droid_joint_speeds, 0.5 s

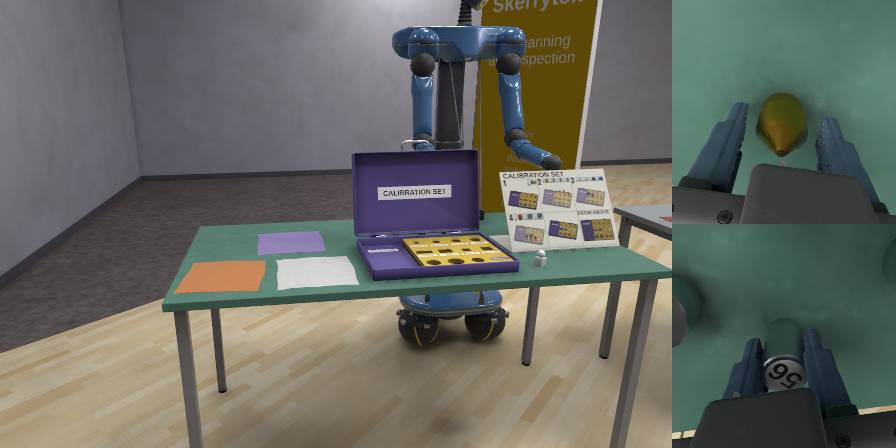R joints 4 4 85 0 -88 -4, 457 -244 36, 0 0 -100, 0 -100 0, 32. L joints 2 14 70 0 -84 -2, 516 228 29, 0 0 -100, 0 -100 0, 56. Torso joints 801. Base. Camera 2372 -944 594, -95 13 -29, 14 99 -1

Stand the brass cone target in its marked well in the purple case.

[0.00, 0.00, -0.01, 0.00, 0.00, 0.00, 1.00, 0.00, 0.00, 0.00, 0.00, 0.00, 0.00, 0.71, 0.000, 0.000, 0.000, 0.000]
